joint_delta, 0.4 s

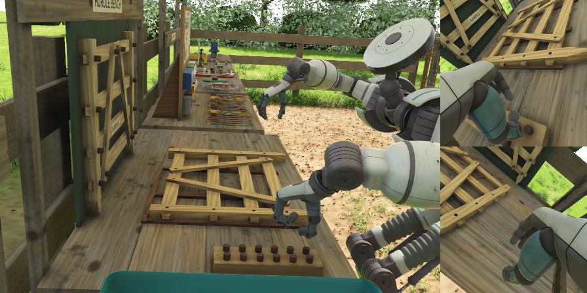R joints 144 100 -90 135 84 -71 27, 528 -424 159, -1 0 -100, 98 17 -1, 52, tips 21 22 153, 30 94 155, 5 94 155. L joints 134 95 -96 102 116 -62 -44, 605 568 76, 2 -2 -100, -70 71 -3, 13, tips 24 -34 133, 26 -81 135, 9 -54 93. Torso joints 277. Base. Camera 834 1540 588, -3 -96 -29, -100 2 5

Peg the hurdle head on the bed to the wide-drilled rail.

R500499500500499499500499t500500500i500500500m500500500 L479557522491464520557496t500498499i500502500m500500499 B500500500
